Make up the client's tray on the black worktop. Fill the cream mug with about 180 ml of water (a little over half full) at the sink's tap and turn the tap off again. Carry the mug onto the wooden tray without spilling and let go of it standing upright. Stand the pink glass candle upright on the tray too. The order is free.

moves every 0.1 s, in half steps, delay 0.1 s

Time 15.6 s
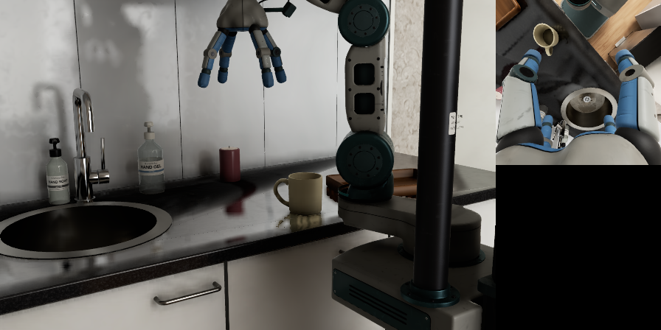C512 R497513554500600500414500448160t500407658i593500658m500593658r407500658e557487538

hold
R500500500500502500500
R501506504500506502500
R504512507499514504500e518500508
R508520515497524505500e531500515
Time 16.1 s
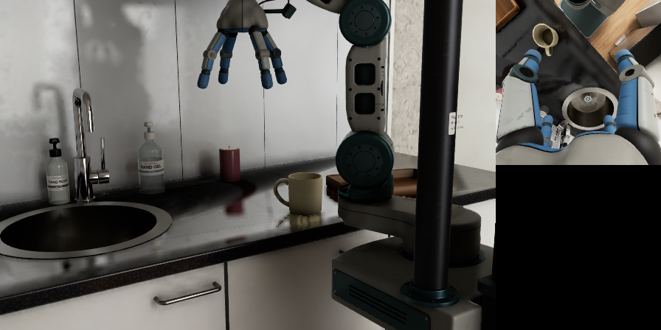C512 R498515554498600500412499453160t500407658i593500658m500593658r407500658e559487539

R511528520498534507500e542500519
R514538523498544509500e555500521
R521544528499552511500e567502522
R530550532497558513500e578502524
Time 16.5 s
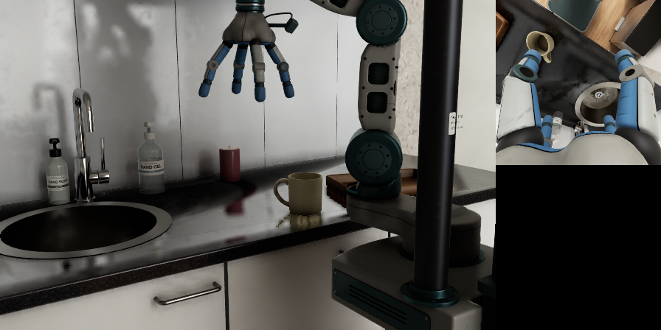C512 R500523559493600500402493483160t500407658i593500658m500593658r407500658e569487543

R539556534497562513500e588504522
R548562536497566513500e594504520
R556564534499568515500e597506517
R562562532499568515500e600506512
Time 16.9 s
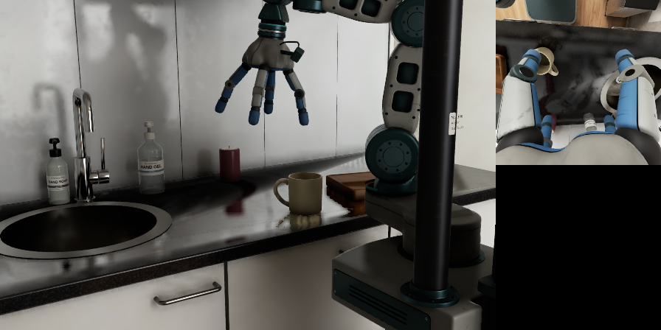C512 R510536567484599505407483531160t500407658i593500658m500593658r407500658e589488547

R565560529499564515500e598506507
R567558529499560515500e593508502
R566554525501554514500e586508499
R561548520501546514500e575508496
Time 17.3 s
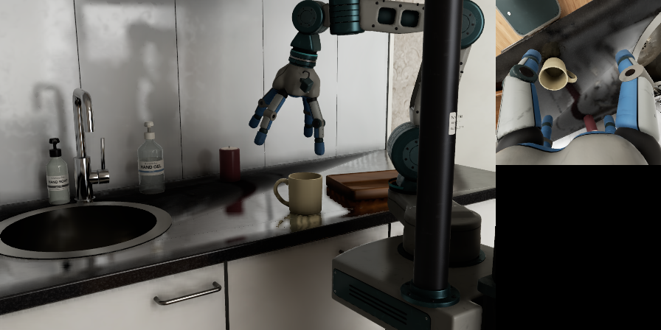C512 R522548573478597513429475566160t500407658i593500658m500593658r407500658e604489549

R553540516501538512500e562506493
R543530514502530510500e548504494
R531520509501522506500
R517512504501512504500
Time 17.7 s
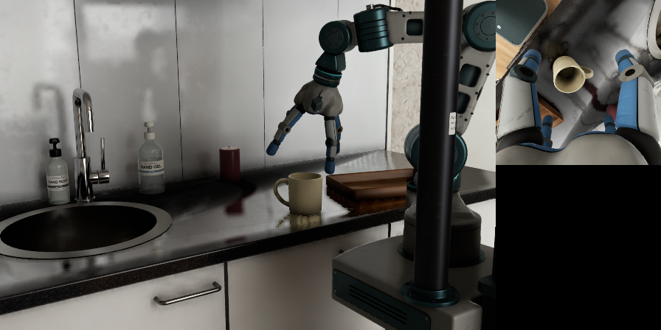C512 R533556577474594522453468582160t500407658i593500658m500593658r407500658e619491548

hold
hold
R500498500
hold
R500502500t500506500i494500500m500494500r506500500
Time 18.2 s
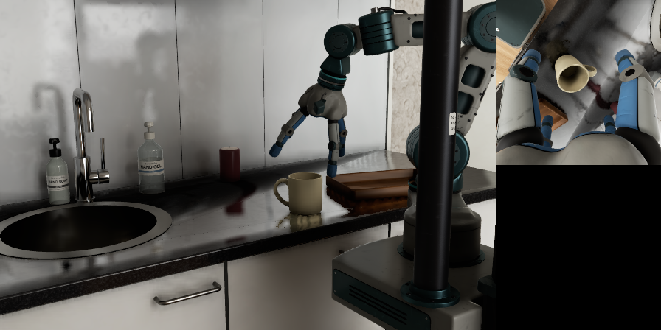C512 R534557577474594522455468583160t500407658i593500658m500593658r407500658e620491548

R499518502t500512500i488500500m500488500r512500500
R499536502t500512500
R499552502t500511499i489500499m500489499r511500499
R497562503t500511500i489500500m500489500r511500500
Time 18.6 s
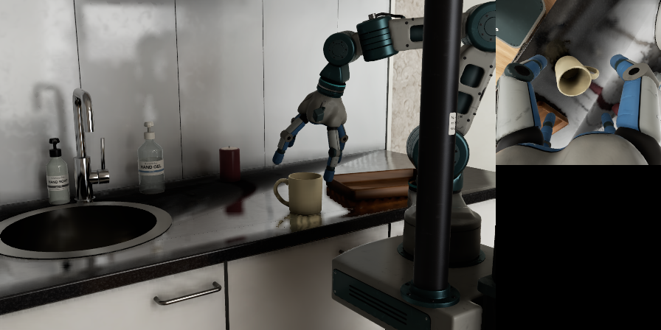C512 R533564577474594522455468583142t500420658i581500658m500581658r419500658e619490547

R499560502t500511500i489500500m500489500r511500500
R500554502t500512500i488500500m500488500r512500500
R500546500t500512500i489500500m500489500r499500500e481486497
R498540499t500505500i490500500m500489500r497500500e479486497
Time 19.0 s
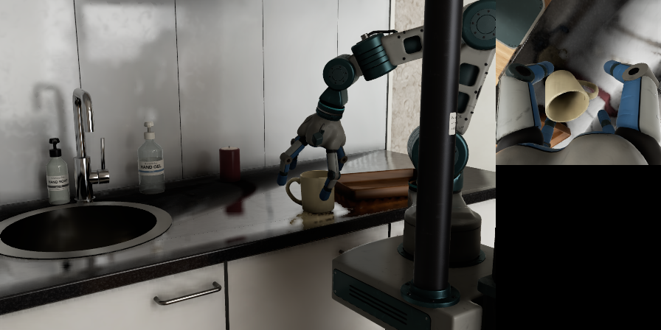C512 R533575578474594522455468583117t500433658i569500658m500569658r427500657e616490547

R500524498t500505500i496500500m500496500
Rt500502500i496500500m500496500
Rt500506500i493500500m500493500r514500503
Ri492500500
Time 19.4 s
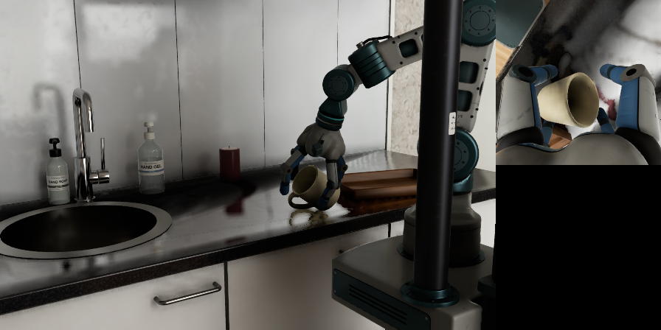C512 R533579578475594522454468583105t500437658i562500658m500562658r419500657e613488547

R498496500t500507499i491500499m500491499r519500502
R498482499t500508499i490500499m500490499r520500501
R498462499t500496500i505500500m500505500r518500499
R500466500
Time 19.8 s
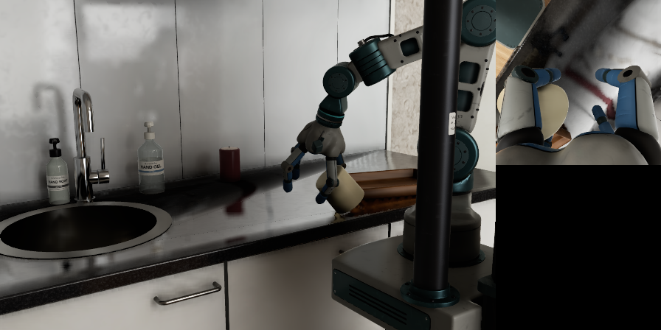C512 R533576578474594522454468583086t500447657i552500657m500552657r435500658e614488546

R500484500t500492500r507500498
Rr505500499
Rm500501500
Rt500500501
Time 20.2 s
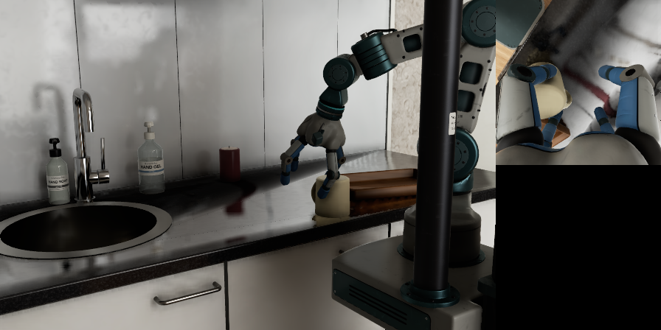C512 R533573578474594522455468583104t500437657i560500658m500560658r441500657e616488546

Rt500502501i502500500m500501500r498500501
Rt500495502i514500501m500508502r488500501
Rt500483502i533500498m500520502r466500500
Rt500474500i555500485m500523501r449500490
Rt500476498i549500481m500521499r452500484
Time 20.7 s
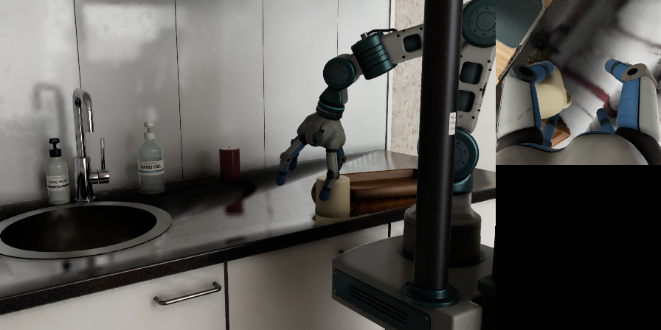C512 R533573578474594522455468583136t500421660i590500657m500576660r412500658e616488546

Ri531500484m500517498r466500482
Ri514500490m500511498r483500488
Ri507500495r490500492
hold
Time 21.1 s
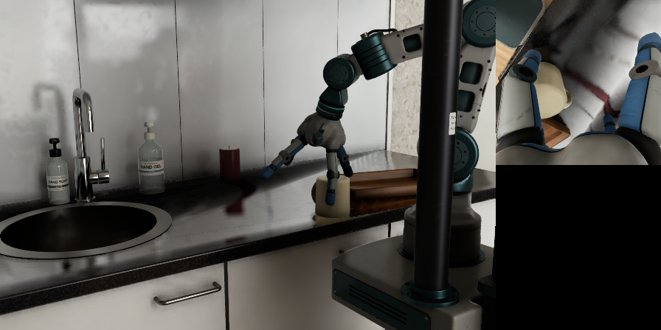C512 R533573578474594522455468583160t500407657i621500641m500592658r380500641e616488546

R506500499500498500500t500510500m500491500
R523498494500492500500t500512500m500488500
R545494489500486498500t500511500m500489500
R563492487499480494500t500511499m500490499e555504466
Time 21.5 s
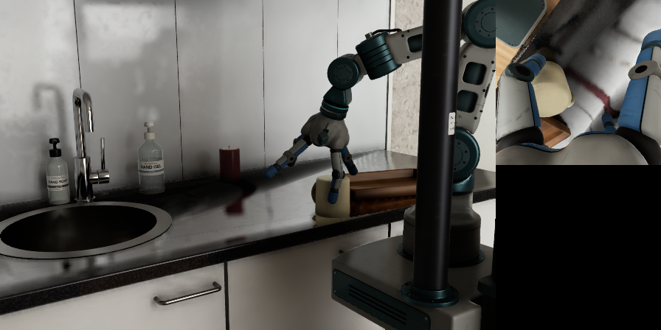C512 R536573577473594521451468581148t500417658i624500638m500584658r376500638e618489545

R561492487496474493500t500511500m500489500e547500455
R541492490496468493500t500512500m500489500e522498464
R518494498496464493500t500512500m500489500
R504494501496464493500t500505500m500489500
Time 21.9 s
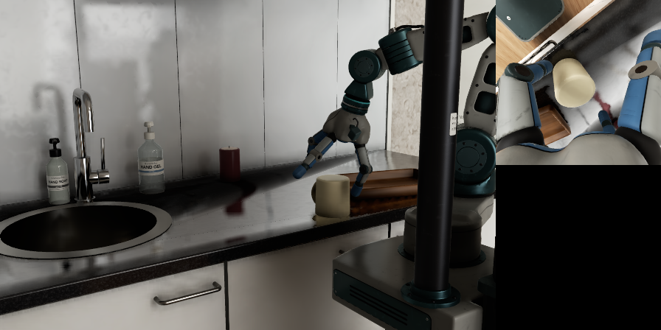C512 R547571574474595514434471569122t500431658i624500638m500572658r376500638e628489538

R500494502496466491500t500505500m500496500
R499494502498466490500t500504500m500496500
R499496502498466492500t500502500
R500496500496466493500t500508499i498500502m500487499r502500502
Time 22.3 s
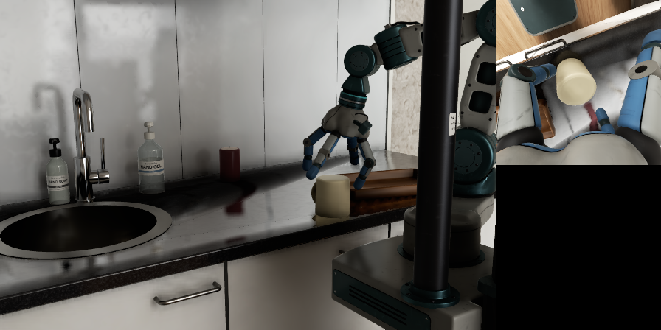C512 R547570574477597506416478549108t500438657i624500638m500565658r376500638e624488537

R500494500496466493500t500501500i499500500m500499500r501500500
R496494501498466492500m500499500
R498494500498466492500i501500499m500503500r499500499
R498496500498466492500
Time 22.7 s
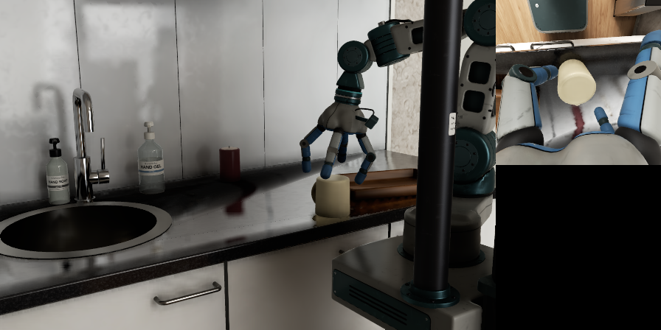C512 R547569574482598499405483526102t500439657i623500639m500560658r377500639e619488539

R499496502498466492500m500501500
R500496502498466490500
R498498500496466493500
R498504500496468493500
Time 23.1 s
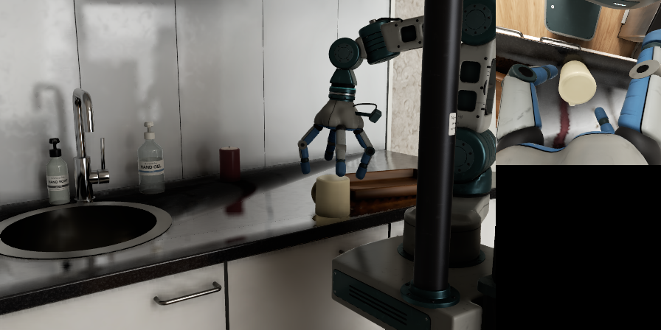C512 R547568574490599493401490501103t500439657i624500638m500561658r376500638e614487542

R498512500498470492500
R498522500499470494500
R500528500499472494500
R500530500498472492500
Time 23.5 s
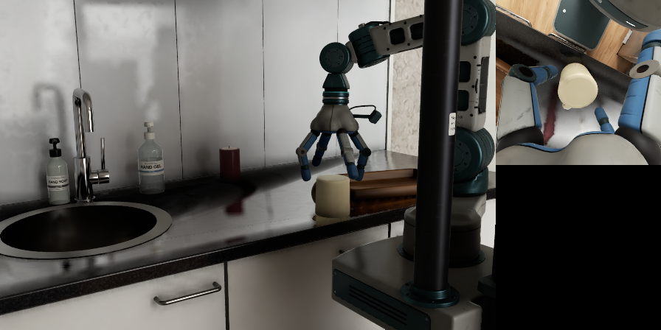C512 R547572574497599489403495475103t500439657i624500638m500561658r376500638e608487546

R500530500498472492500
R498530499499472494500
R500532500499474494500
R500534500499478496500
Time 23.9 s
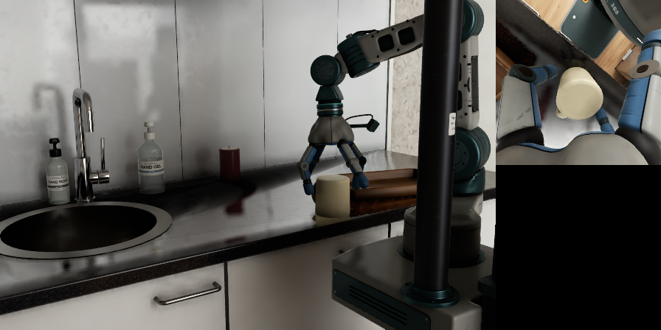C512 R547579574505599488410499456103t500439657i624500638m500561658r376500638e602487550

R498536500499482496500
R500538500
R500534498502498500500
R500518500
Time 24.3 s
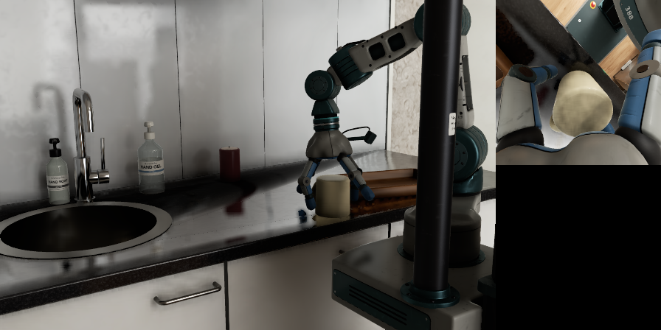C512 R547586574508599487414500448103t500439657i624500638m500561658r376500638e599488552

hold
hold
Rt500504500m500497500
Rt500505500m500495500
Rt500505500
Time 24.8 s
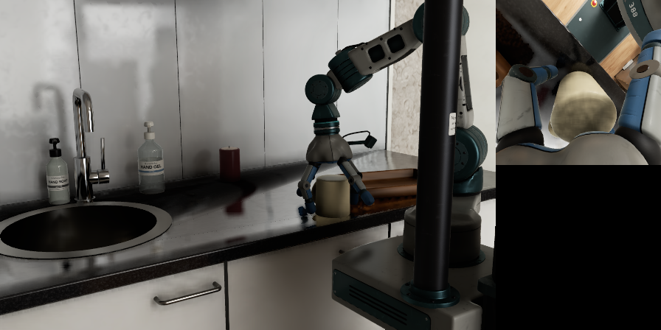C512 R547587574507599488414500448100t500441657i624500638m500560658r376500638e598488552

Rt500505500m500495500
Rt500505500m500495500
Rt500505500m500495500
Rt500505500m500495500
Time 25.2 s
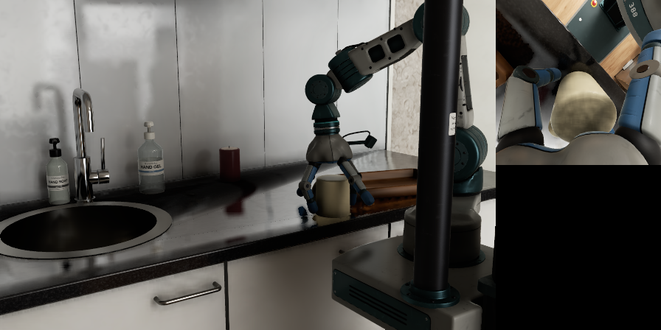C512 R547587574507599488414500448087t500448658i624500638m500554658r376500638e598488552

Rt500505500m500495500
Rt500505500m500495500
Rt500505500m500495500
Rt500505500m500494500
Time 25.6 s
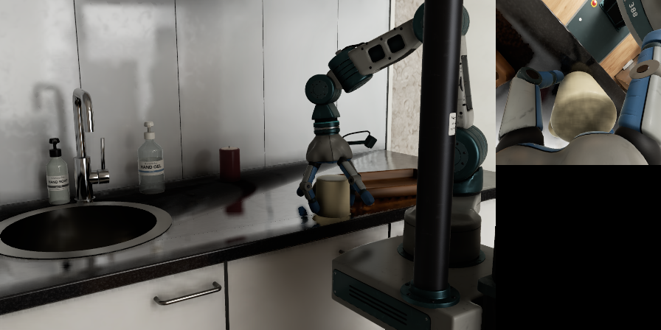C512 R547587574507599488414500448076t500454658i624500638m500549658r376500638e598488552

Rt500505500m500499500
Rt500502499i499500501m500496499r501500501
Rt500505499i496500503m500490498r505500504
Rt500507498i493500506m500486497r507500506
Rm500487497r507500506
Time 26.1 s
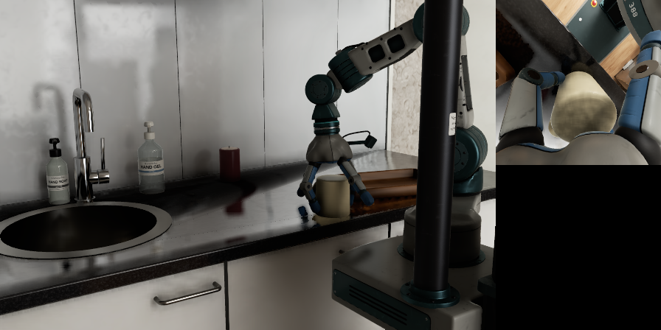C512 R547587574507599488414500448073t500455657i621500641m500547658r380500641e598488552

Rt500508498i493500505r507500505
Ri493500505r507500505
Ri493500505r507500505
Ri493500505r507500505
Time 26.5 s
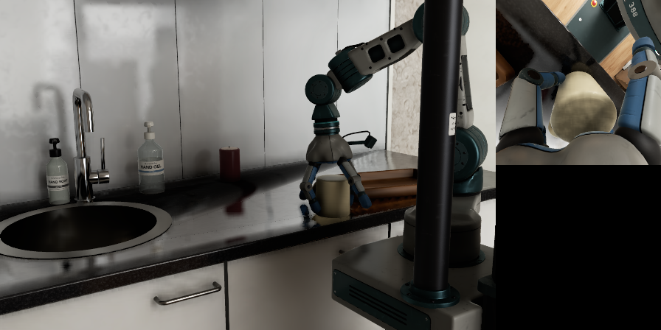C512 R547587574507599488414500449072t500456657i613500647m500547658r388500647e598488552

R499496502505500503500i493500505r507500505
R494494508510500506500i493500504r507500504
R490490511515500509500i493500504r507500504
R487488514517500510500i493500504
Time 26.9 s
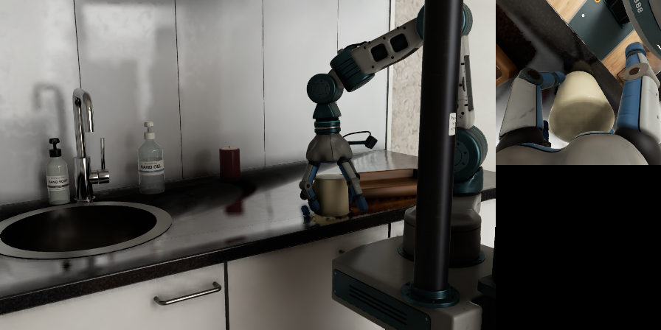C512 R546587576504600493414500449072t500456657i606500652m500547658r395500652e599488551

R487486515517500510500i493500503r506500503
R485488516519500510500
R482490519519500510500
R477490524519500512500
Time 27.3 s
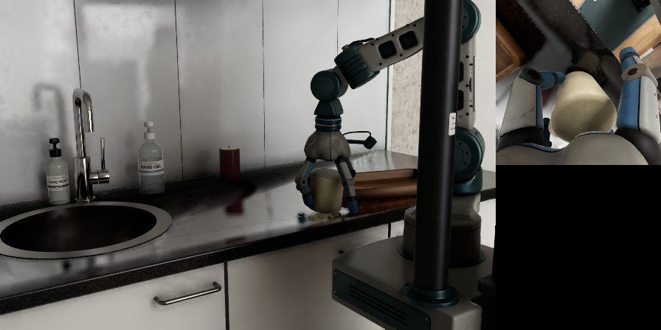C512 R542584580496600508414500449072t500456657i598500655m500547658r401500655e604487548

R472490530517500512500
R471490532517500510500
R471490534517500510500
R471490534519500510500
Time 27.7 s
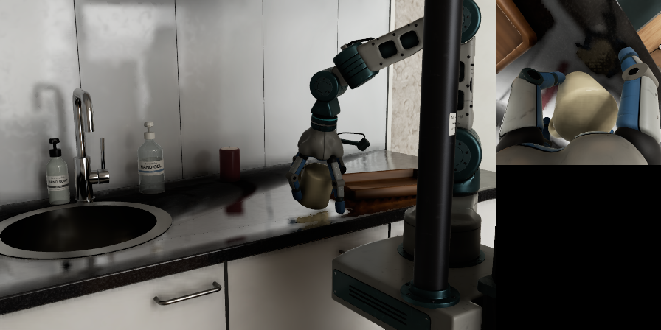C512 R536582587488597520414500449072t500456657i598500655m500547658r401500655e603487548

R474492529516500508500
R477492524512500507500
R482494521510500506500
R486494518507500504500
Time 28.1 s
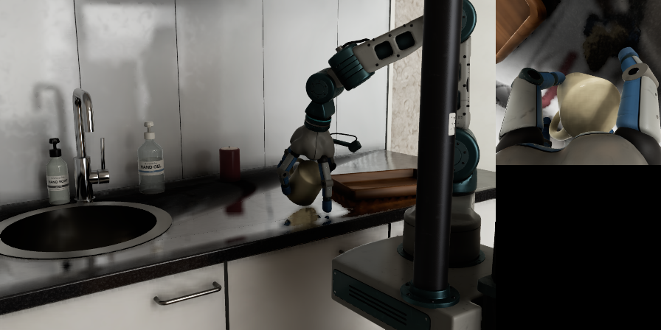C512 R531581593482594530414500449072t500456657i598500655m500547658r401500655e601487549

R485496514505500503500
R485494514
R492496508502500501500
R499498502
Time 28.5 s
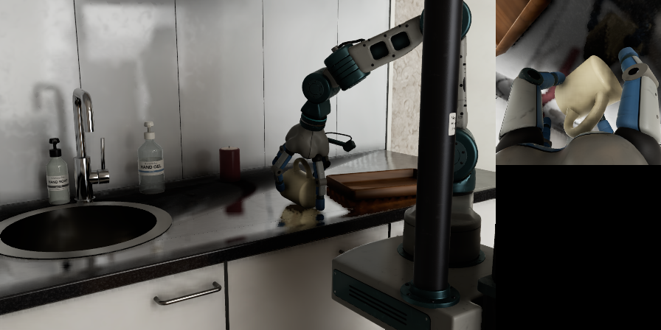C512 R528580596481593532414500449072t500456657i598500655m500547658r401500655e599487550

hold
R500498500
Rt500507499i504500498r497500498
Ri505500497r495500497
Ri505500497
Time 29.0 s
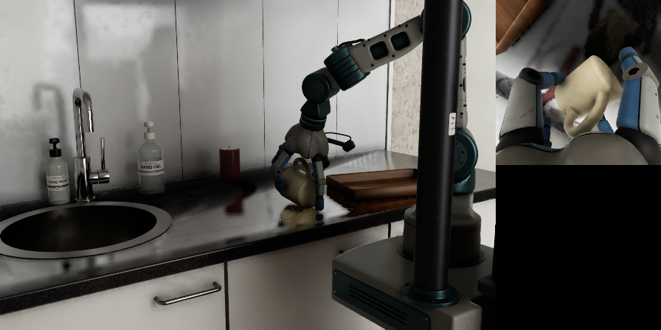C512 R528580596481593532414500449072t500456657i599500655m500547658r400500655e599487550

Ri505500497r495500497
Ri505500497r495500497
Ri505500497r495500497
Ri505500497r495500497
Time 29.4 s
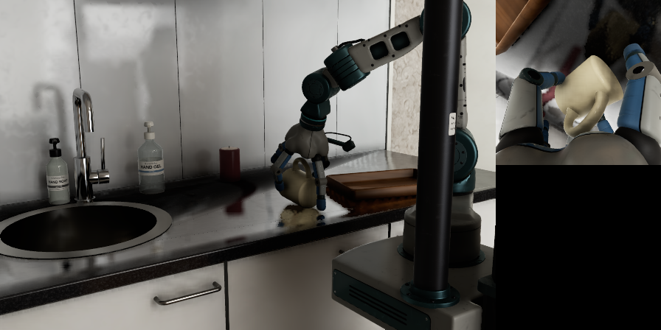C512 R528580596481593532414500449072t500456658i605500651m500547658r395500651e599487550

Ri505500497r495500497
hold
hold
R503494497
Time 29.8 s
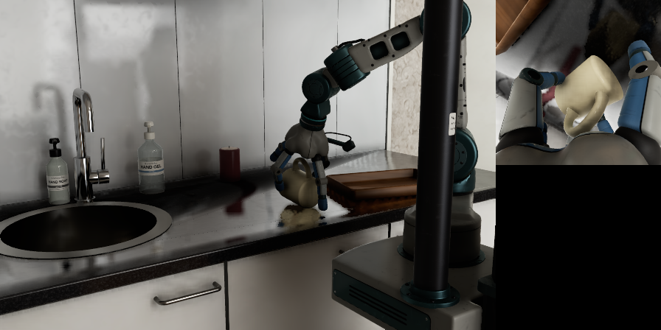C512 R528580596481593532414500449072t500456658i610500648m500547658r390500648e599487550

R504486493
R506482490
R504484491
R504486491
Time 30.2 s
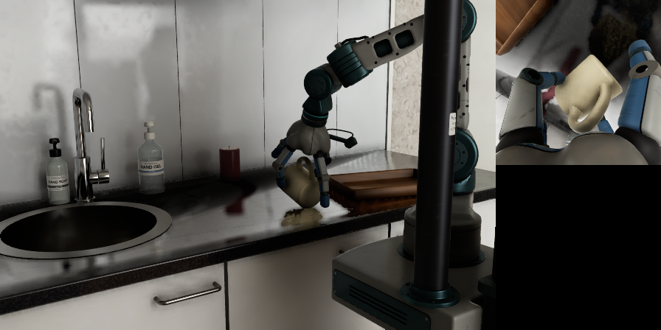C512 R529577595481593532414500449072t500456658i610500648m500547658r389500648e601487549

R503484489
R503486489
R505488488
R505490488
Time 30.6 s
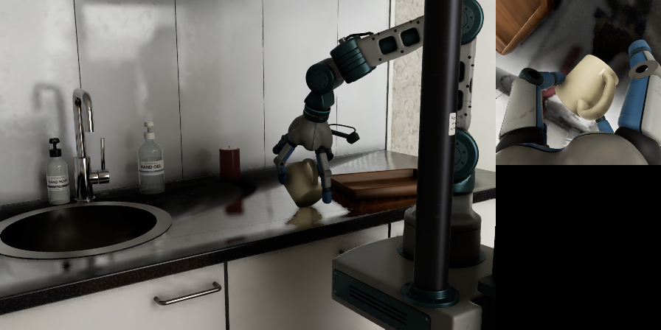C512 R530575592481593532414500449072t500456658i610500648m500547657r389500648e604487548

R505490488
R505488488
R505490488
R502492493
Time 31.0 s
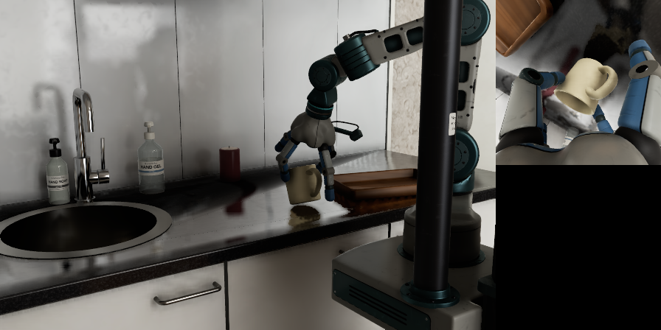C512 R531572590481593532414500449072t500456658i610500648m500547658r389500648e607487548

hold
hold
hold
R500506500
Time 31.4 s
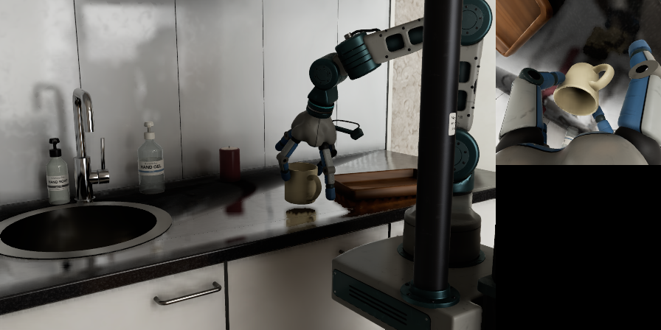C512 R531572589481593532414500449072t500455658i610500648m500547658r389500648e607487547

R500514500
R500518500
R500516500
R501510498
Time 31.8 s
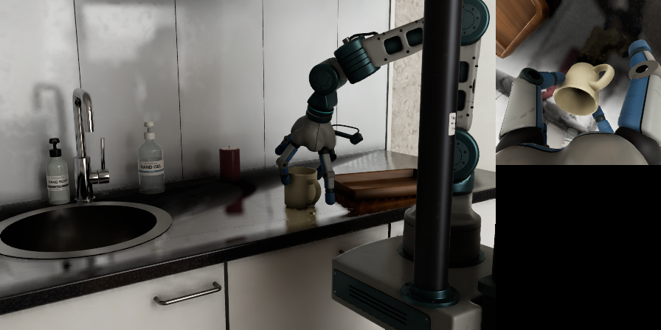C512 R531575589481593532414500449072t500455658i610500648m500547657r389500648e606487548

hold
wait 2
R502506500t500505500i504500498m500491499r496500498
Rt500494502i499500501m500505503r502500501
Rt500474504i490500506m500521504r510500506
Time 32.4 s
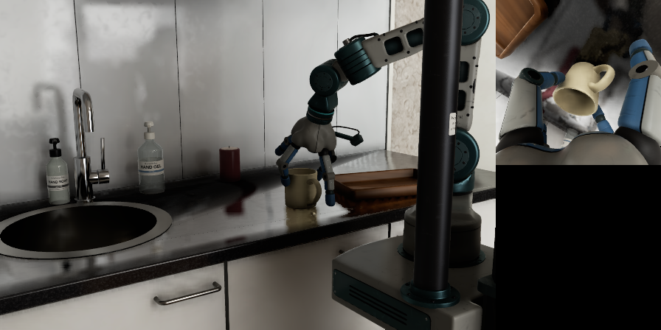C512 R531575589480593532414500449073t500455658i612500647m500547657r387500647e606487548

Rt500461502i483500510m500540502r518500510
Rt500461498i484500509m500541498r516500509
Rr511500505
Rt500488496r505500502
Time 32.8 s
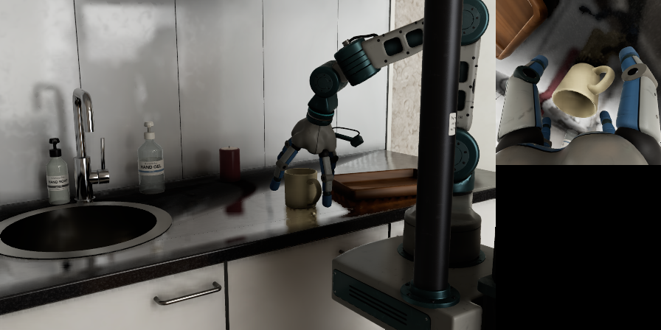C512 R531576589481593532414500449152t500414660i597500656m500585660r403500656e606487548

Rt500495498m500505498
hold
R500500500501492498500t500512500i488500500m500489499r512500500
R500502500502478493500
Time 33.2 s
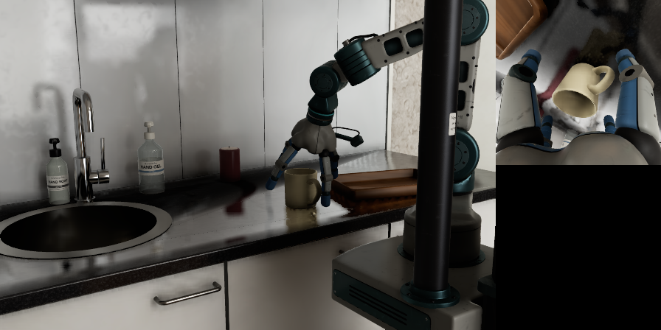C512 R531576589481593532415501447160t500409658i592500658m500591658r409500658e606487548

R500504502505468488500t500511500i489500500m500489500r511500500
R500504502505464486500t500511499i490500499m500489499r510500499
R500504500505464486500t500511500i489500500m500488500r511500500
R500504500507464488500t500511500i489500500m500488500r511500500
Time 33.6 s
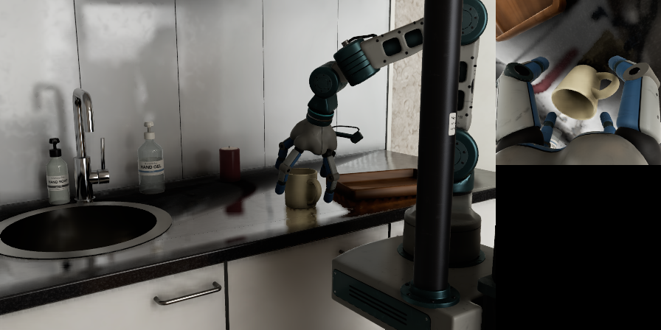C512 R531577589481593531430509429134t500424658i578500658m500577658r422500658e606487548

R500504502507464488500t500512500i489500500m500488500r512500500
R500502502505464486500t500510500i489500500m500489500r511500500
R500502500505466486500t500505500i490500500m500495500r509500500
R500504500505464488500t500503500i496500500m500495500r504500500
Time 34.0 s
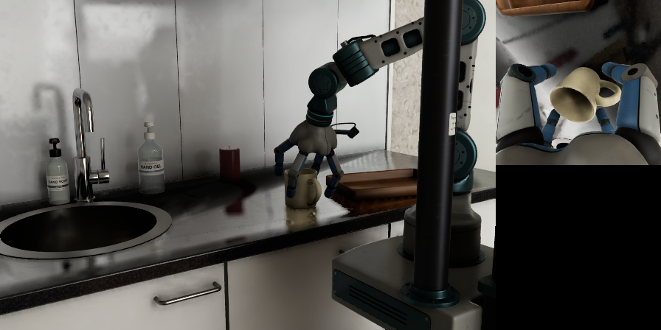C512 R532578590482594530456519413106t500438658i564500658m500563657r436500658e605487548

R500504502505464488500t500501500i500500499m500499500r501500500
R500504502505466488500t500505500i495500500m500493500r506500500
R500502500506474490500t500501500i499500500m500499500r501500500
Rt500504500i493500500m500493500r507500500
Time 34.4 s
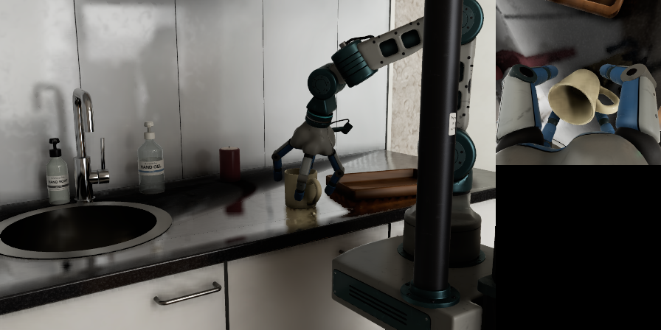C512 R532578590482594529478525406100t500441658i561500657m500560658r440500658e604487548

Rt500498500i500500499m500501500r499500500
Ri501500500
Ri502500500
Rt500505500i495500501m500495500r505500500
Rt500505500i495500500m500495500r505500500
Rt500505500i495500500m500495500
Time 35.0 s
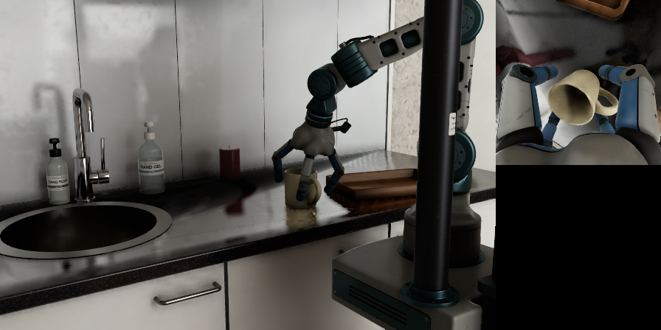C512 R532578590483594530481526405099t500440658i560500657m500559658r441500658e604487548

Rt500505500i495500500m500495500r505500500
Rt500505500i495500500m500495500r505500500
Rt500505500i495500500m500495500r500500499
Rt500505500i495500500m500495500r499500500
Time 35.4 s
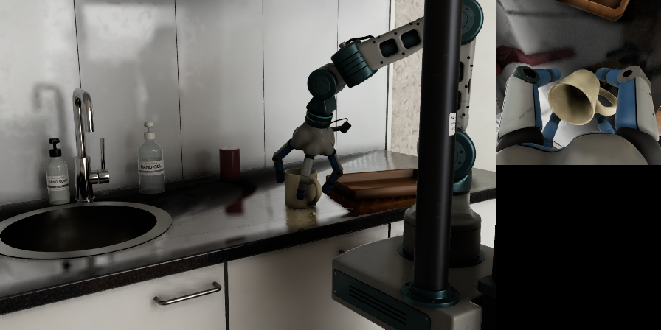C512 R532578590483594530481526405084t500448658i552500658m500552658r446500658e604487548

Rt500505500i495500500m500495500
Rt500501500i495500500m500495500
Ri495500500m500495500
Ri495500500m500500499
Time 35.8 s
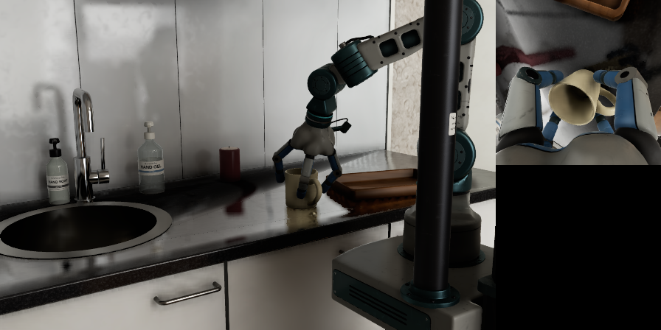C512 R532578590483594530481526405078t500451658i547500658m500548658r445500658e604487548

Ri495500500
Ri494500500
Rt500504499i494500499m500494499r506500499
Rt500513497i482500494m500480496r520500496
Rt500522494i471500489m500468491r533500492
